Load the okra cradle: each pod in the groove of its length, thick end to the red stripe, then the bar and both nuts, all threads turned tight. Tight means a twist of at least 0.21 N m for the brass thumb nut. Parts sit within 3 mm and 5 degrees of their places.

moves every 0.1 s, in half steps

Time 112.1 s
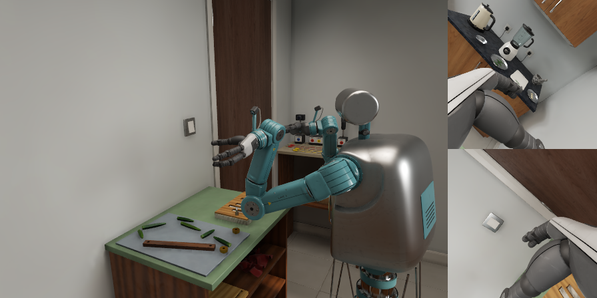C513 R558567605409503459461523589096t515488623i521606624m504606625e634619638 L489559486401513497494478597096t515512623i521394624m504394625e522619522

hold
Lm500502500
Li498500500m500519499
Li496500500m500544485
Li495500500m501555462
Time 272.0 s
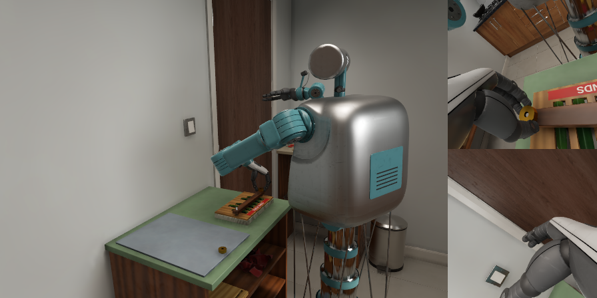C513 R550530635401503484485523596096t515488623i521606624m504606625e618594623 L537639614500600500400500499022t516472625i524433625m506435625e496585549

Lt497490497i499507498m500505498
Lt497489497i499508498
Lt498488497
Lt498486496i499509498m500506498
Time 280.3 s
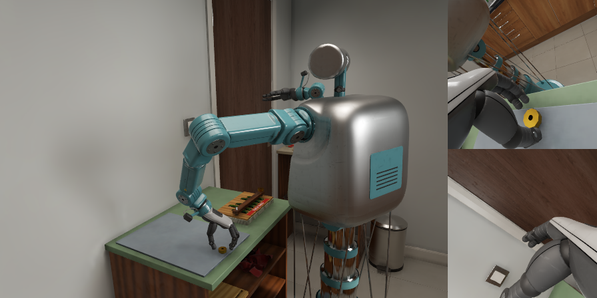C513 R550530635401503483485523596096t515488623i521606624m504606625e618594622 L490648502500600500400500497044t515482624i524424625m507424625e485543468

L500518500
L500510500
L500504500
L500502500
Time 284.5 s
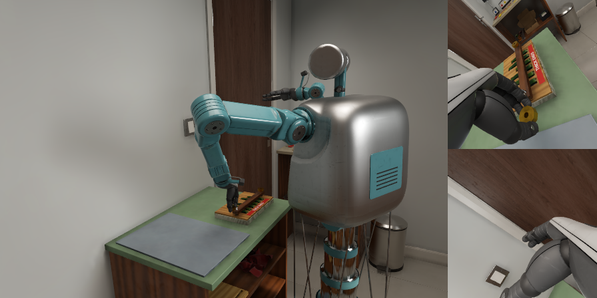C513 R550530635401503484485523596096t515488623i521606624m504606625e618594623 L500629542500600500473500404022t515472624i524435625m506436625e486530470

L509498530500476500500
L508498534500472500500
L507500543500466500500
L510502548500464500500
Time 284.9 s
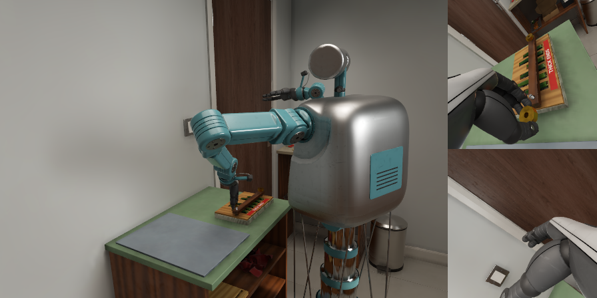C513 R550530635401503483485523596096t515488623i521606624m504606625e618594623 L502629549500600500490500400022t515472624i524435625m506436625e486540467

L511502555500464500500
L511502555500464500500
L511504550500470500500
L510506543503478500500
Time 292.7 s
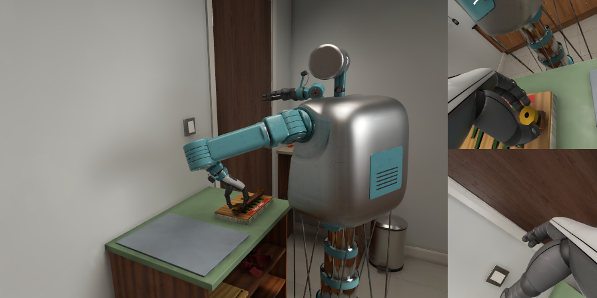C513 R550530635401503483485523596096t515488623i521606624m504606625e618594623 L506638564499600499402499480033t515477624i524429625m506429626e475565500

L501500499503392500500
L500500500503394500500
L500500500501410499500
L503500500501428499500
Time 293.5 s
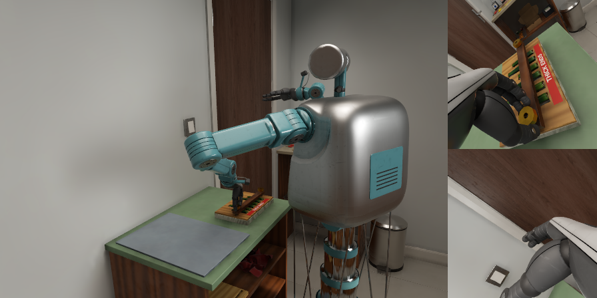C513 R550530635401503483485523596096t515488623i521606624m504606625e618594623 L506638563500600499478499402033t515477624i524429625m506429626e479557480

L500500500500438500500
L500500503501426501500
L500498503501412501500e503544511
L498496504503414500500
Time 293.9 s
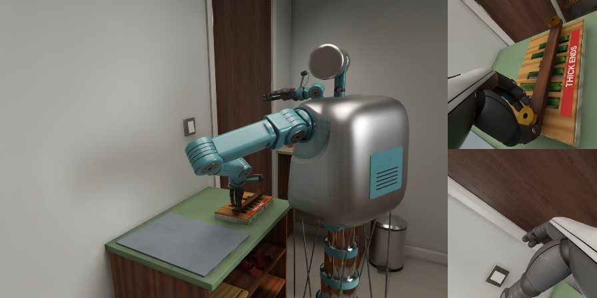C513 R550530635401503483485523596096t515488623i521606624m504606625e618594623 L506638564500600499533499406033t515477624i524429625m506429626e480561481

L499498501503428500500
L499500501501452501500
hold
hold
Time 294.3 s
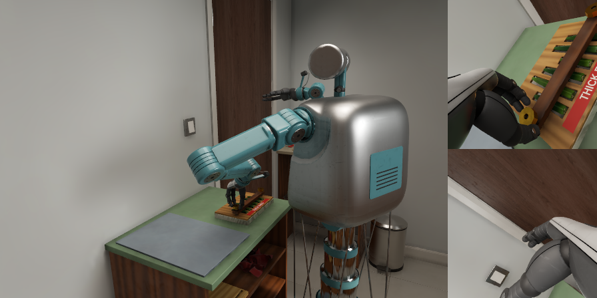C513 R550530635401503483485523596096t515488623i521606624m504606625e618594622 L506638564500600500558500419033t515477624i524429625m506429626e481570485

Lm500502499
L500502497t500496500i500505500m500506499
L500504497
Lt500496500i500505500m500505500
L500500500500502500500t500496500i500505500m500499500
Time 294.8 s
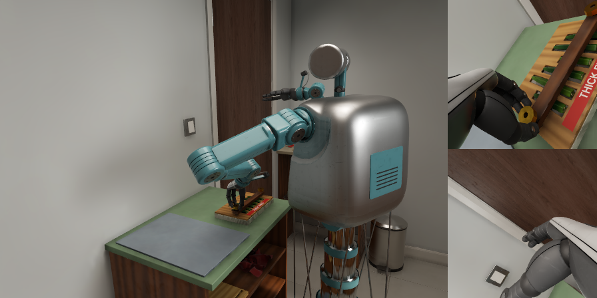C513 R550530635401503483485523596096t515488623i521606624m504606625e618594622 L506638563500600500558500418025t516474624i524434625m506433625e481570484

L500500500500504500500t500502500i500505500
L500500500500506500500t500498499i499501499m500502499
L499500499500510500500t500493498i499502499m500505499
L499500499500516500500
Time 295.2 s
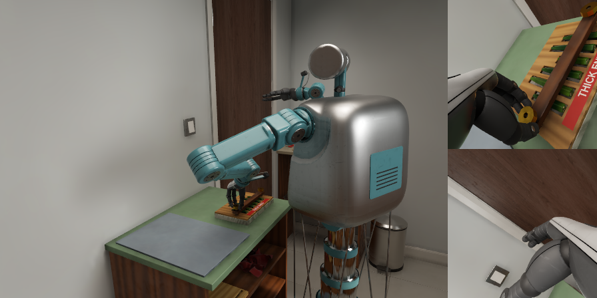C513 R550530635401503483485523596096t515488623i521606624m504606625e618594622 L506638563500600500554500416024t516473624i524434625m507434625e480568484

L500500500500530500500i500503499
L500500500500548500500t500493499i499504499
L500502500499564499500
L500502497499574499500
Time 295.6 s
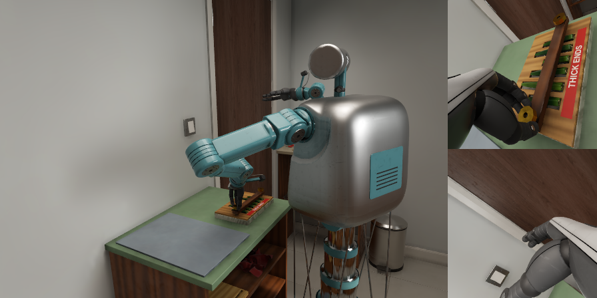C513 R550530635401503483485523596096t515488623i521606624m504606625e618594622 L506638563500600499524499403023t516473624i523435625m507434625e480562480

L500500497499576499500t499491498i500505499m500505499
L499500499500570500500t499490497m500506498
L500502500500564500500
L500502500500562500500
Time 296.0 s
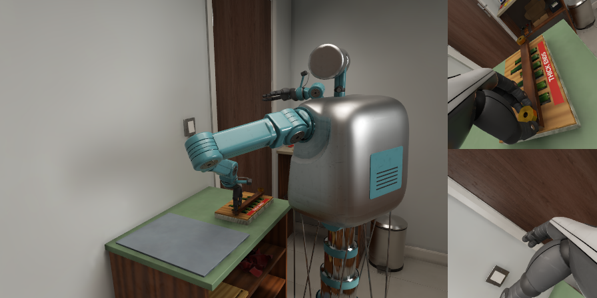C513 R550530635401503483485523596096t515488623i521606624m504606625e618594622 L506638563500600499474499403023t516472624i524435625m507434625e480557479

L500500500500564500500
L500500500500568500500
L500500500500570500500
L500500500500582500500
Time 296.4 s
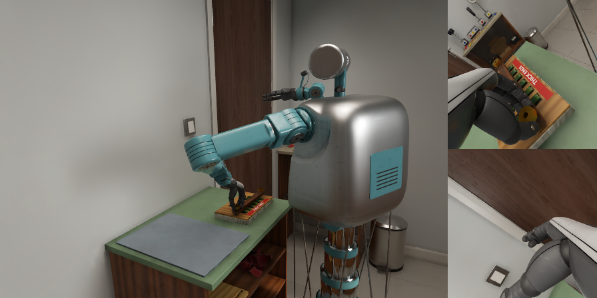C513 R550530635401503483485523596096t515488623i521606624m504606625e618594622 L506638563499600500433499426023t516472624i524435625m507434625e478560484

L500500500500596500500
L500500500499606499500
L501500501499608499500e492538585
L501500501500608500500
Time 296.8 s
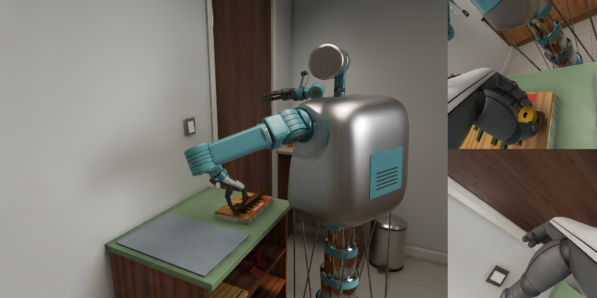C513 R550530635401504484485523596096t515488623i521606624m504606625e618594622 L506638563501600500401501489023t516472624i524435625m507434625e477568498

L503500500500608503500
L503500500500608503500
L503500500499608501500e506512582
L500500500499608501500
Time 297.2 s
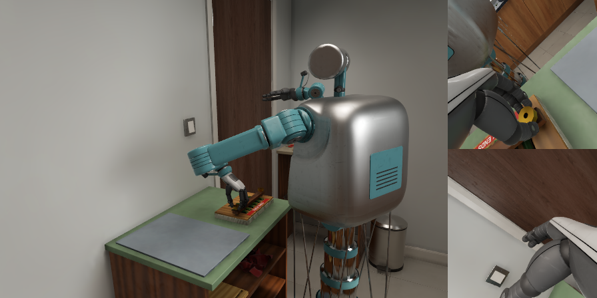C513 R550530635401504484485523596096t515488623i521606624m504606625e618594622 L506638563501600500421500562023t516473624i524436625m507435625e477573515

L501500501500608503500
L503500500500594503500e506486558
L503500500499574501500e499468548
L500500500500544500500
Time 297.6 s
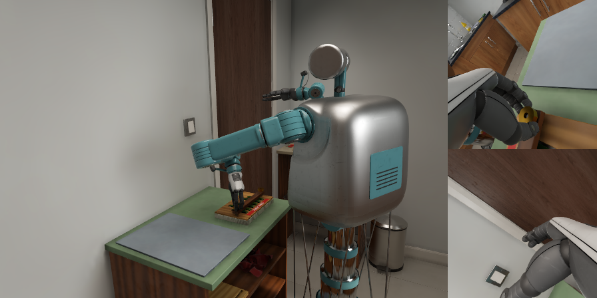C513 R550530635401503484485523596096t515488623i521606624m504606625e618594623 L506638563500600500477501597023t516473624i524436625m507435625e479570527

L501498499500518500500
hold
hold
hold
L501500499t499493499i499503499m500503499
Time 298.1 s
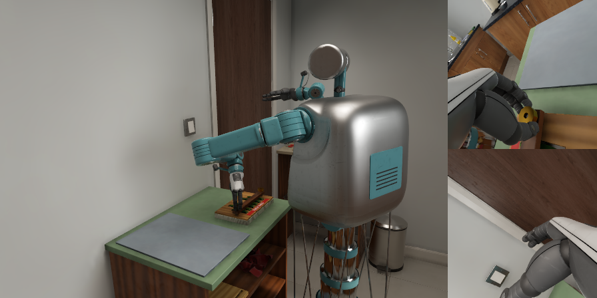C513 R550530635401503483485523596096t515488623i521606624m504606625e618594623 L506638563500600499484501599023t516473624i524436625m507435625e479570529

L501500499501498501500t500498500i500501500m500501500
L500500500501494501500t500501500i500499500m500499500
L500500500500490500500t500501500i500498500m500498500
L500500500500476500500t500502500i500498500m500498500
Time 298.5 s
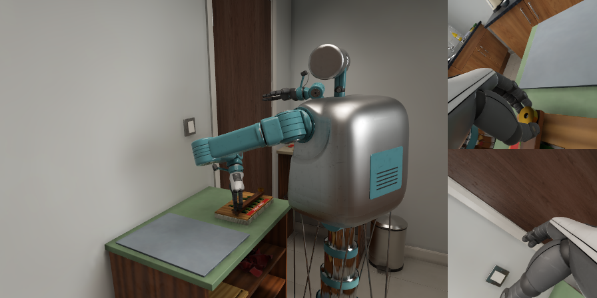C513 R550530635401503483485523596096t515488623i521606624m504606625e618594623 L506638563500600500481500598026t516475624i524434625m507434625e478570528

L500500500500456500500t500502500i500497500m500497500
L500500500500428500500e491494467
L499500499500406500500i500497500m500497500
L499500499500394500500t499500500
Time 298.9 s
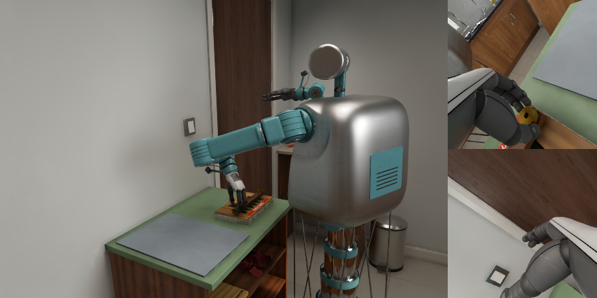C513 R550530635401503483485523596096t515488623i521606624m504606625e618594623 L506638563500600500437500578031t516477624i524431625m507430625e477569521

L500500500501392499500t499500500i500498500
L500500500501392499500
L500500500500392500500e497476412
L500500500500390500500
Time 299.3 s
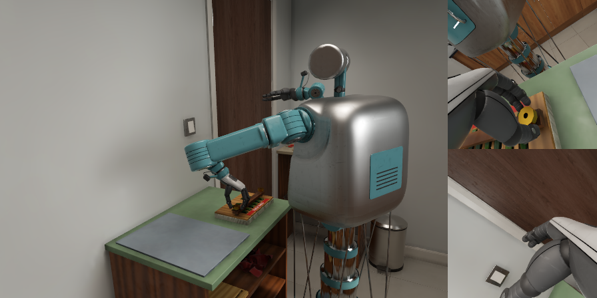C513 R550530635401503483485523596096t515488623i521606624m504606625e618594622 L506638563500600499401500510032t515477624i524429625m507429625e475567504

L500500500501390501500
L500500497503392500500
L500500497503396500500
L501500499501410499500
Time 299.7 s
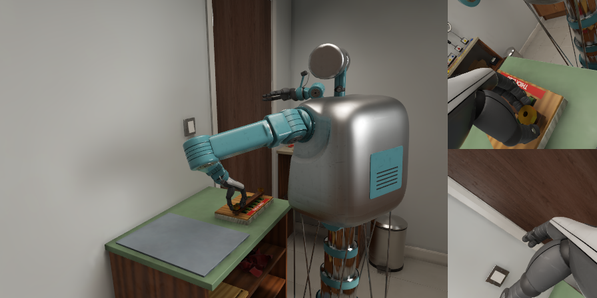C513 R550530635401503483485523596096t515488623i521606624m504606625e618594622 L505638563499600499423499436033t515477624i524429625m507429625e477560487

L503500500501428499500
L503500500500436500500
L503500500500438500500
L501498501501440499500
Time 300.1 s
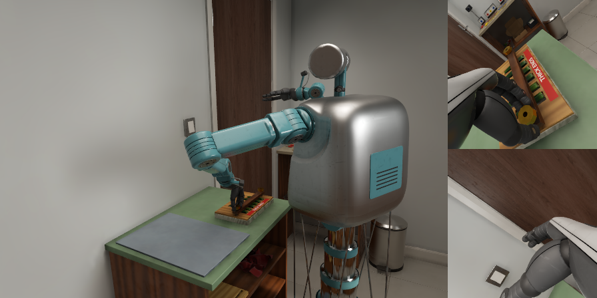C513 R550530635401503483485523596096t515488623i521606624m504606625e618594622 L506638563499600499462499407033t515477624i524429625m507429625e479557481

L500498500501442499500
L500500500500440500500
L500502500500428500500
L500500503501414501500
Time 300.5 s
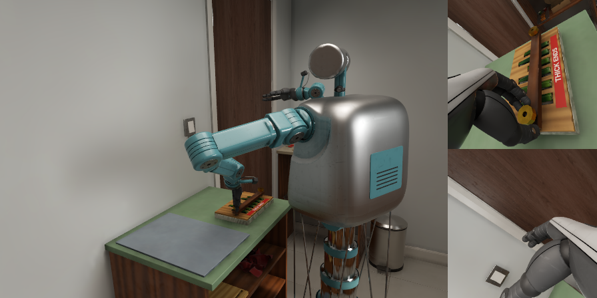C513 R550530635401503483485523596096t515488623i521606624m504606625e618594622 L506638563500600498507498400033t515477624i524429625m507429625e480558480

L498498504503414500500
L498496504503426500500
L499498501501450501500
L500500500500476503500
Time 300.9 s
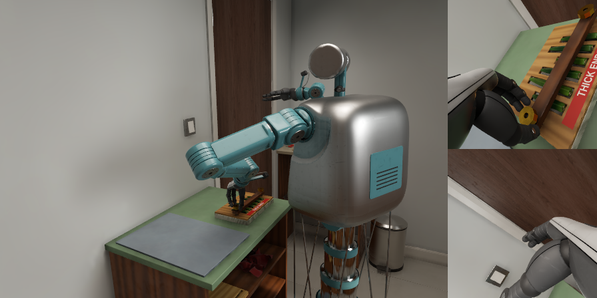C513 R550530635401503483485523596096t515488623i521606624m504606625e618594622 L506638563500600500553500415033t515477624i524429625m507429625e480567485

hold
hold
hold
L499502501499502499500t500495500i500505500m499505500
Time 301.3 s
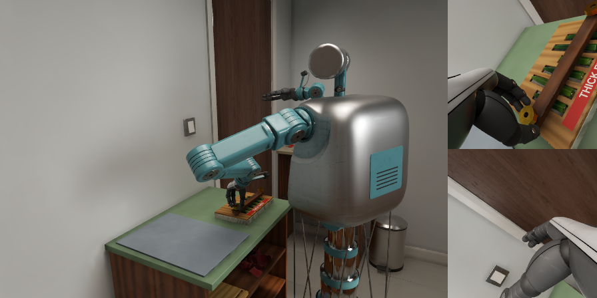C513 R550530635401503483485523596096t515488623i521606624m504606625e618594622 L506638563499600500558500419033t515477624i524429625m507429625e480568486

hold
Li500505500m500505500
L500500500500502500500t500501500i500505500m500505500
L500500500500504500500i499500500m500502500
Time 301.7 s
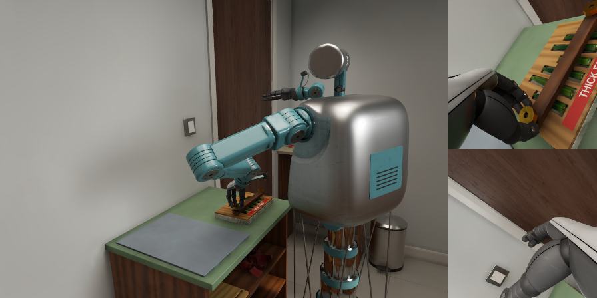C513 R550530635401503483485523596096t515488623i521606624m504606625e618594622 L506638564500600500557500418025t515475625i524435626m506435626e480568485

L499502499500506500500t500495499i499502499m500501499
L501502499500510500500t501489498i499503499m500502499
L501500499500514500500t501486497i499506499m500504498
L500500500501530499500t501488497m500505498
